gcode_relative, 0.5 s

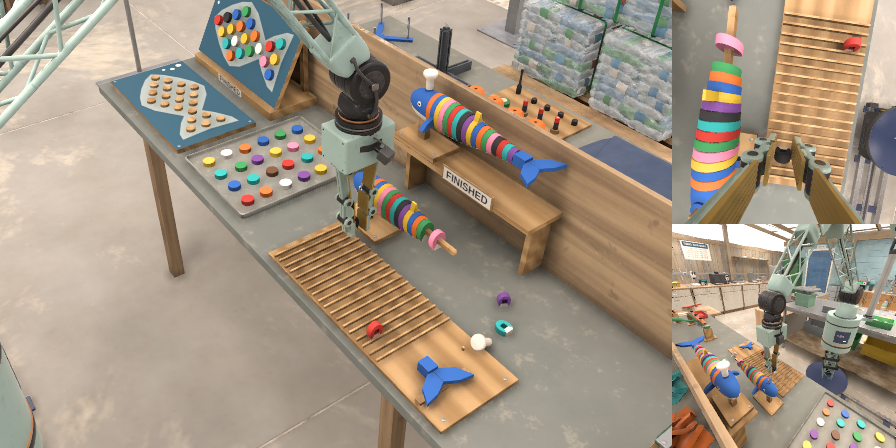R 706 -469 96, 0 0 -100, -88 48 0, 25. Base. Camera -346 -917 1027, 70 33 -63, 43 -90 0

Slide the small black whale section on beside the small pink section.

G91 G1 X-10.3 Y-103.7 Z38.1 A0.0 B0.0 C0.0 S0.0
